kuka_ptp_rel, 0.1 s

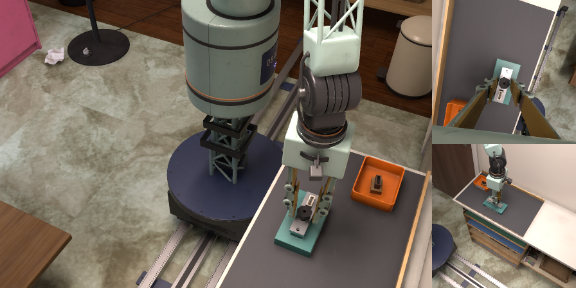R joints 53 41 121 0 17 30, 424 -513 93, 0 0 -100, -99 -13 0, 41. Torso joints 160. Base. Camera 546 -1182 976, -31 62 -72, 90 44 -1

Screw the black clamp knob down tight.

PTP_REL {A1 0.00, A2 0.01, A3 -0.01, A4 0.05, A5 0.01, A6 -8.76}
